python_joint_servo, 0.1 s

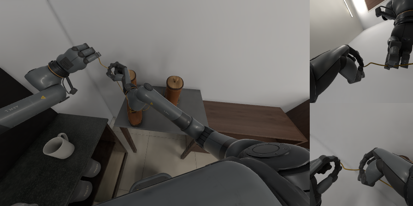R joints 26 19 -31 111 142 28 -32, 623 77 354, 50 84 20, 81 -54 22, 0, tips 17 39 108, 24 52 110, 6 45 65, -13 42 58. L joints 52 74 -59 104 32 46 -7, 614 95 435, 71 -70 0, 58 59 -56, 0, tips 17 -40 108, 24 -51 109, 6 -45 66, -13 -42 58. Torso joints 635. Base. Camera 125 -21 631, 62 -17 -76, -27 -96 0
right.servo_j([0.454, 0.329, -0.549, 1.936, 2.474, 0.495, -0.565])
right.gripper.move(0.000)
right.move_thumb(0.017, 0.039, 0.108)
right.move_index(0.024, 0.052, 0.110)
right.move_middle(0.006, 0.045, 0.065)
right.move_ring(-0.013, 0.042, 0.058)
left.servo_j([0.905, 1.291, -1.038, 1.807, 0.561, 0.805, -0.121])
left.gripper.move(0.000)
left.move_thumb(0.017, -0.040, 0.108)
left.move_index(0.024, -0.051, 0.109)
left.move_middle(0.006, -0.045, 0.066)
left.move_ring(-0.013, -0.042, 0.058)
torso.move(0.635)
base.move(0.000, 0.000, 0.000)

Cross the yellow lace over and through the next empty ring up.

right.servo_j([0.463, 0.335, -0.548, 1.940, 2.488, 0.503, -0.570])
right.move_thumb(0.018, 0.045, 0.105)
right.move_index(0.024, 0.046, 0.106)
left.servo_j([0.822, 1.285, -0.991, 1.824, 0.589, 0.873, -0.221])
left.gripper.move(0.002)
left.move_thumb(0.018, -0.032, 0.108)
left.move_index(0.025, -0.061, 0.109)
left.move_middle(0.006, -0.044, 0.074)
left.move_ring(-0.013, -0.040, 0.065)
